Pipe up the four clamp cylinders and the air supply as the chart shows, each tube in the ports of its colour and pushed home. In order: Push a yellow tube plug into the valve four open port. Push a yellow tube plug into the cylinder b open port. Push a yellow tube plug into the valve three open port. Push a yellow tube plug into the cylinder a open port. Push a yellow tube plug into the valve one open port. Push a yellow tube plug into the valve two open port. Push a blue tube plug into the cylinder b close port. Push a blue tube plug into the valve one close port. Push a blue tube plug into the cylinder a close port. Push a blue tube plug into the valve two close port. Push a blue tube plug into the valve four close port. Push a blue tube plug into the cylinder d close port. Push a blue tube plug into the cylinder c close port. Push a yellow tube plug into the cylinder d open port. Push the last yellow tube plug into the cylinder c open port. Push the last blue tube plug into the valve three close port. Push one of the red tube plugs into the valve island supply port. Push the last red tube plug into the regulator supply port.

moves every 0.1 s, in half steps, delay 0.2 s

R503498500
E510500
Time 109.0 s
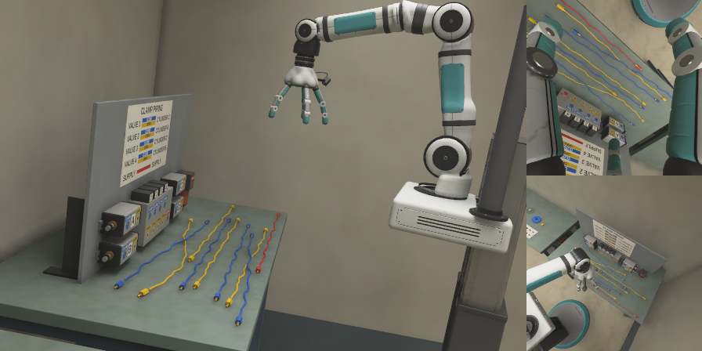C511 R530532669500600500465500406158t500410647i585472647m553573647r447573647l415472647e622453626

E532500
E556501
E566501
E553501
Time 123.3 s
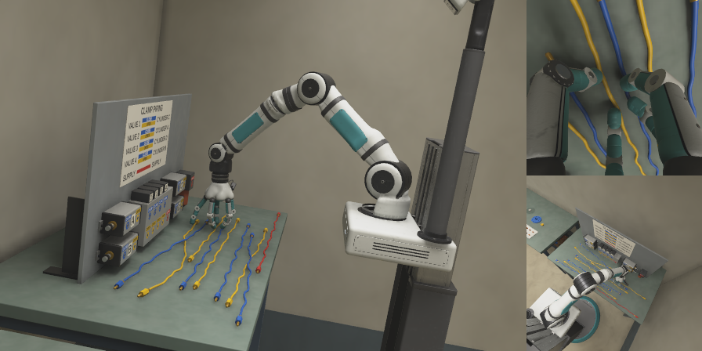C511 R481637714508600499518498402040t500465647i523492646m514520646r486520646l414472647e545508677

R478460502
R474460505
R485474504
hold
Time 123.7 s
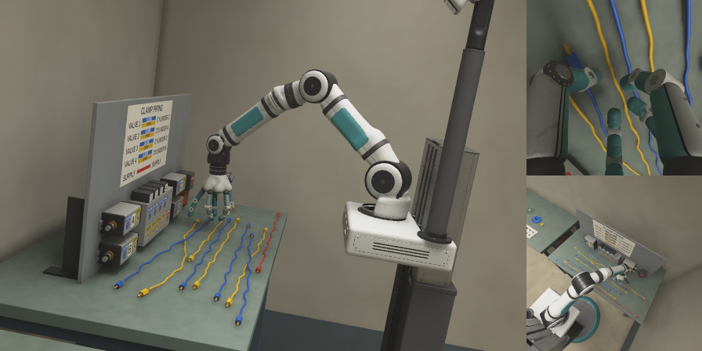C511 R476628714508600499518498402040t500465647i523492646m514520646r486520646l414472647e545508676

R502498499
hold
Rl501500499
Rl511504503
Rl520506505
Rl520506505
Rl520506503
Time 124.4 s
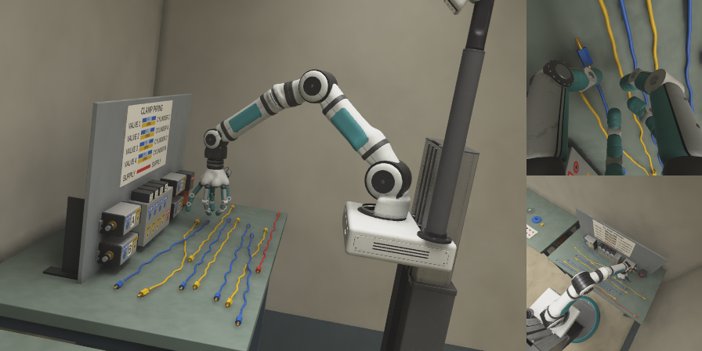C511 R475627714508600499518498402040t500465647i523492646m514520646r486520646l420474648e545508675

Rl520507501
Rl520507500
Rl520507499
Rl519506497
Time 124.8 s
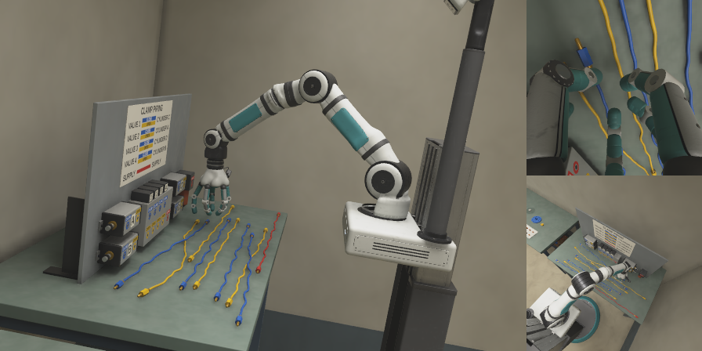C511 R475627714508600499518498402040t500465647i523492646m514520646r486520646l445482652e545508675

Rl519506496
Rl517505495
hold
Rl506502498
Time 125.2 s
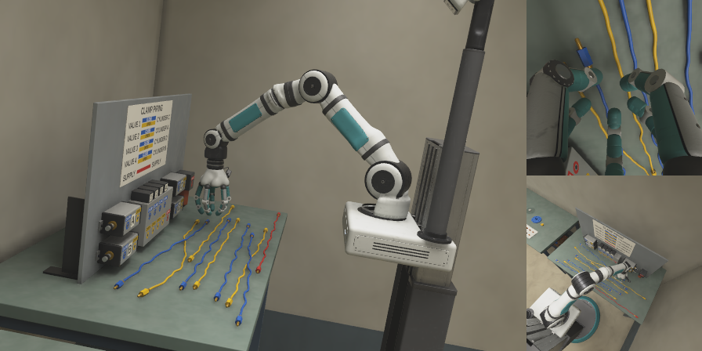C511 R475627714508600499518498402040t500465647i523492646m514520646r486520646l471490648e545508675

R498498501500502500500
R479498506504514505500
R458498512506526509500
R448496514509532512500
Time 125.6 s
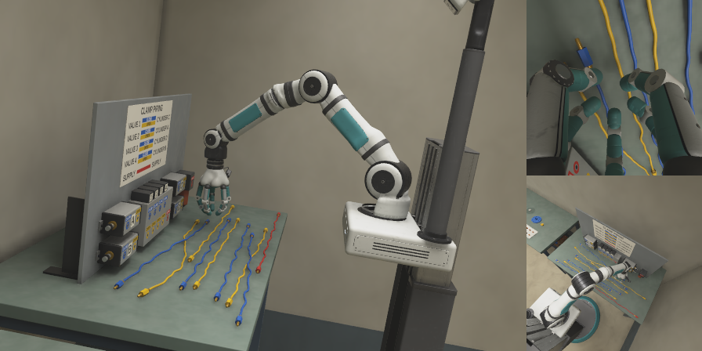C511 R474627715508600499516498401040t500465647i523492646m514520646r486520646l477492646e544508676

R452496515509530512500
R472496510506518507500
hold
hold
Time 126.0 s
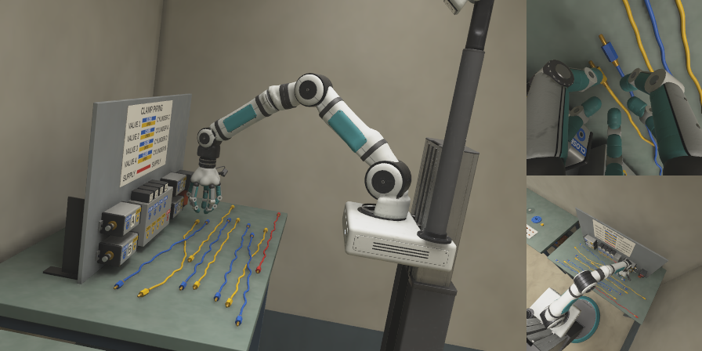C511 R464627718501600504494504400040t500465647i523492646m514520646r486520646l477492646e541512676

R502498499501500502500
hold
hold
R498522501500506500500
